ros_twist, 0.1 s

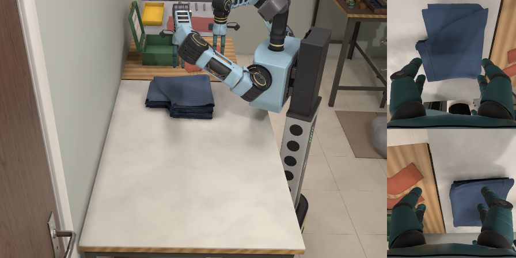R 354 -115 1026, 2 -2 -100, -37 93 -3, 107, tips 19 -62 131, 19 62 131, -19 62 131, -19 -62 131. L 465 72 1027, 2 -3 -100, 37 -93 3, 107, tips 18 62 131, 19 -62 131, -19 -61 131, -19 62 131. Base. Camera -351 1745 1914, 33 -76 -56, -91 -42 3

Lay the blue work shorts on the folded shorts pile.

right_twist: {linear: {x: -0.075, y: -0.036, z: 0.036}, angular: {x: 0.01, y: 0.03, z: -0.09}}
right_gripper: {position: 0.111}
right_thumb: {thumb_x: 0.000, thumb_y: 0.000, thumb_z: 0.000}
right_index: {index_x: 0.000, index_y: 0.000, index_z: 0.000}
right_middle: {middle_x: 0.000, middle_y: 0.009, middle_z: 0.000}
right_ring: {ring_x: 0.000, ring_y: 0.000, ring_z: 0.000}
left_twist: {linear: {x: -0.126, y: 0.077, z: 0.033}, angular: {x: 0.03, y: 0.01, z: -0.08}}
left_gripper: {position: 0.111}
left_thumb: {thumb_x: 0.000, thumb_y: 0.017, thumb_z: 0.000}
left_index: {index_x: 0.000, index_y: 0.000, index_z: 0.000}
left_middle: {middle_x: 0.000, middle_y: 0.000, middle_z: 0.000}
left_ring: {ring_x: 0.000, ring_y: 0.000, ring_z: 0.000}
cmd_vel: {linear: {x: 0.000, y: 0.000}, angular: {z: 0.00}}
